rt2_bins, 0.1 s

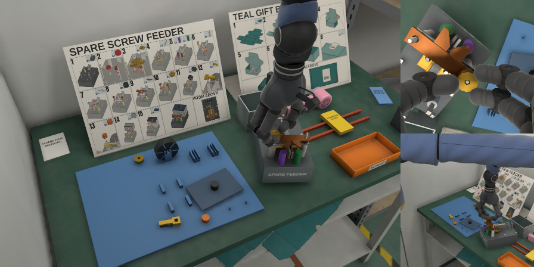R 590 -368 138, 0 1 -100, 13 99 1, 14, tips 0 -21 158, 15 17 161, -15 13 160. Base. Camera 268 198 734, 52 -51 -69, -69 -72 0

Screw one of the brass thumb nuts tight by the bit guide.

0 128 128 128 128 128 91 255 128 128 128 128 128 128 128 128 128 128 128 128
